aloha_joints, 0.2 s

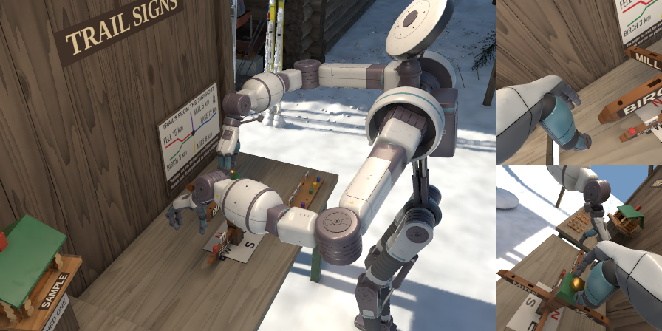R joints 93 8 -85 86 91 -56 -15, 602 304 364, 0 2 -100, 0 100 2, 17, tips 12 31 153, 33 82 154, 9 55 87. L joints 28 80 -24 103 65 -52 23, 628 563 284, 0 1 -100, -100 -1 0, 74, tips 21 -11 153, 30 -105 154, 6 -105 155. Torso joints 552. Base. Camera -111 1559 1347, 38 -74 -56, -90 -43 -3
[0.497, 1.389, -0.417, 1.804, 1.131, -0.902, 0.401, 0.62, 0.021, -0.011, 0.153, 0.030, -0.105, 0.154, 0.006, -0.105, 0.155, 1.618, 0.134, -1.477, 1.497, 1.591, -0.984, -0.268, 0.14, 0.012, 0.031, 0.153, 0.033, 0.082, 0.154, 0.009, 0.055, 0.087, 0.552, 0.000, 0.000, 0.000]

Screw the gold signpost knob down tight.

[0.497, 1.390, -0.417, 1.805, 1.132, -0.902, 0.402, 0.62, 0.021, -0.010, 0.153, 0.030, -0.105, 0.154, 0.006, -0.105, 0.155, 1.618, 0.134, -1.477, 1.498, 1.590, -0.984, -0.267, 0.03, 0.002, 0.041, 0.153, 0.043, 0.073, 0.154, 0.009, 0.055, 0.087, 0.552, 0.000, 0.000, 0.000]
